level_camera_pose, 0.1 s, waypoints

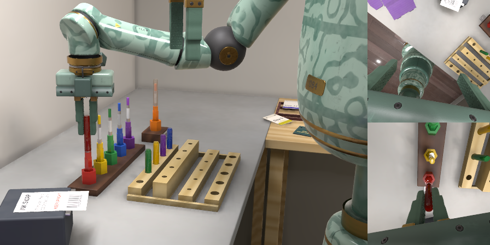R -195 303 1002, 0 100 0, 100 0 4, 13. L 2 99 768, 0 100 0, -21 0 98, 110. Base. Camera 1238, 0 28 96, 100 -2 0
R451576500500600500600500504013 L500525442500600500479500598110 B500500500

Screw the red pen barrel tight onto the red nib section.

R451577500500600501580501440009
